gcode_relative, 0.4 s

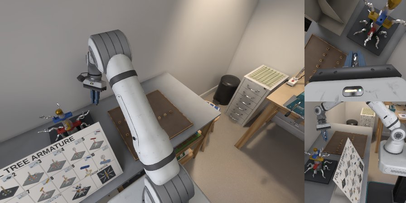R 627 44 202, -24 33 -91, 82 57 -1, 13. Base. Camera -10 104 781, 57 -39 -72, -57 -82 0

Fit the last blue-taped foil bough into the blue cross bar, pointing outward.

G91 G1 X16.6 Y78.1 Z22.9 A-0.1 B0.0 C-16.2 S12.4
